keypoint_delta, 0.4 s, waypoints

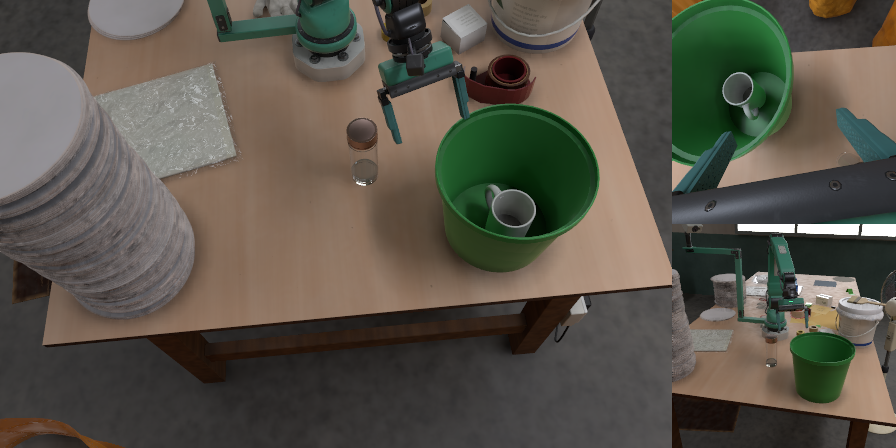R 93 829 608, 24 84 -49, -95 8 -31, 110. Camera 1082, -7 89 45, 100 8 0

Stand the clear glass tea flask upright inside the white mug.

R391562575475502463463500522
